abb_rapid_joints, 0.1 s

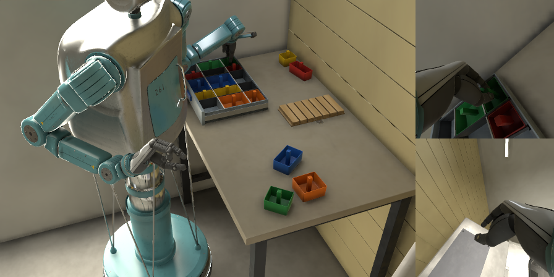R joints -48 -1 11 139 -5 35 15, 307 -268 291, 99 1 -11, 11 0 99, 11, tips 15 28 125, 15 65 126, 6 43 74. L joints -13 18 62 106 -10 -102 71, 84 658 63, 1 -1 -100, 67 -74 2, 2, tips 16 -34 124, 17 -57 125, 7 -45 63. Torso joints 356. Base. Camera 755 -1087 1107, -32 71 -62, 92 39 -3
T_ROB_R: MoveAbsJ [-47.7,-1.2,11.4,139.5,-4.6,34.6,15.4], vmax, fine, tool0;
T_ROB_R: g_MoveTo 11.1;
T_ROB_R: Set_thumb [15.4,28.1,124.7];
T_ROB_R: Set_index [15.3,65.2,125.5];
T_ROB_R: Set_middle [6.4,43.1,74.2];
T_ROB_L: MoveAbsJ [-12.8,17.7,61.8,106.0,-10.4,-101.8,70.9], vmax, fine, tool0;
T_ROB_L: g_MoveTo 2.1;
T_ROB_L: Set_thumb [16.2,-33.9,124.2];
T_ROB_L: Set_index [16.8,-57.1,125.2];
T_ROB_L: Set_middle [6.7,-44.9,62.8];
Set_torso [356.3];
Set_base [0.0,0.0,0.0];

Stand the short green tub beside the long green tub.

T_ROB_R: g_MoveTo 11.5;
T_ROB_R: Set_thumb [15.5,27.9,124.7];
T_ROB_R: Set_index [15.3,65.0,125.5];
T_ROB_R: Set_middle [6.4,43.4,73.5];
T_ROB_L: MoveAbsJ [-12.8,17.7,61.9,106.2,-10.3,-102.0,70.8], vmax, fine, tool0;
T_ROB_L: g_MoveTo 3.5;
T_ROB_L: Set_thumb [16.1,-32.6,124.2];
T_ROB_L: Set_index [16.5,-58.2,125.3];
T_ROB_L: Set_middle [6.7,-45.0,62.7];
